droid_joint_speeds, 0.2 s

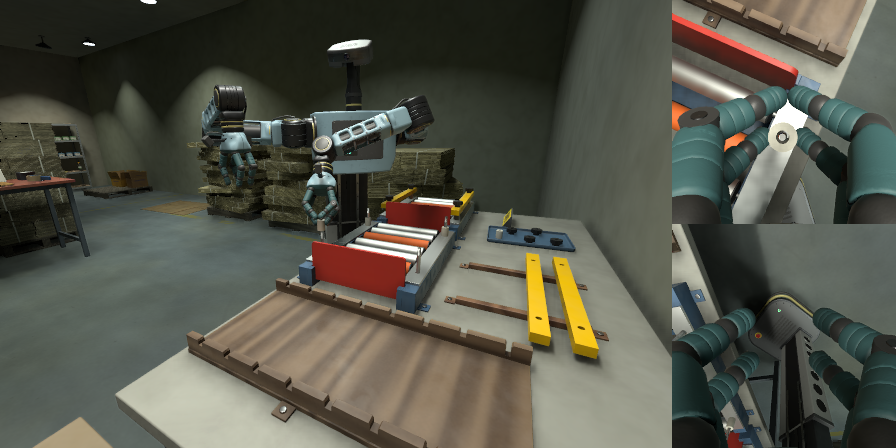R joints 81 100 -64 122 -79 104 -15, 332 -420 260, 0 0 -100, -78 -63 0, 39, tips 19 -28 131, 19 28 131, -19 28 131, -19 -28 131. L joints 102 -18 -108 83 -115 67 3, 446 -205 159, 57 -18 -80, -30 -95 0, 0, tips 19 10 128, 19 -6 127, -19 -17 131, -19 15 131. Torso joints 809. Base. Camera 1243 -313 379, -94 18 -28, 20 98 -3

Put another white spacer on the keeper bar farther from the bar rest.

[0.00, 0.00, 0.00, 0.00, 0.00, 0.00, 0.00, 0.65, 0.000, 0.000, 0.000, 0.000, 0.000, 0.000, 0.000, 0.000, 0.000, 0.000, 0.000, 0.000, -0.04, 0.00, -0.02, 0.00, 0.00, -0.03, 0.01, 1.00, 0.000, 0.000, 0.000, 0.000, 0.000, 0.000, 0.000, 0.000, 0.000, 0.000, 0.000, 0.000, 0.000, 0.000, 0.000, 0.00]
